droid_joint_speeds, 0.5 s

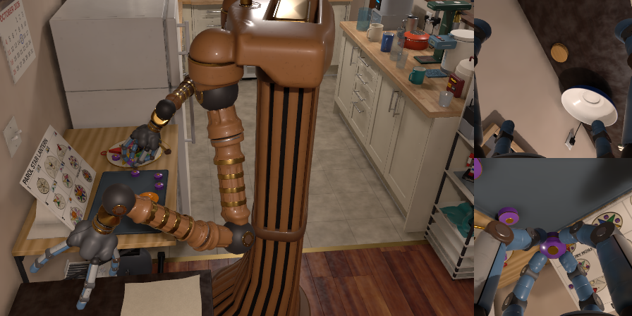R joints 62 58 -125 133 13 -75 58, 531 -97 127, 54 18 -82, 72 41 56, 31, tips 0 -25 178, 25 -1 177, 0 26 178, -26 0 178. L joints -50 -23 101 132 41 -101 8, 414 627 245, 52 12 -85, -69 -53 -50, 195, tips 0 110 179, 110 0 179, 0 -110 179, -110 0 179. Torso joints 543. Base. Camera -168 1426 1192, 13 -83 -55, -99 -16 0

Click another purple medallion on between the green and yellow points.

[0.09, 0.23, 0.31, -0.35, 0.92, -0.05, -0.63, 0.92, 0.000, 0.000, 0.000, 0.000, 0.000, 0.000, 0.000, 0.000, 0.000, 0.000, 0.000, 0.000, 0.00, 0.00, 0.00, 0.00, 0.00, 0.00, 0.00, 0.00, 0.000, 0.000, 0.000, 0.000, 0.000, 0.000, 0.000, 0.000, 0.000, 0.000, 0.000, 0.000, 0.001, 0.000, 0.000, 0.000]
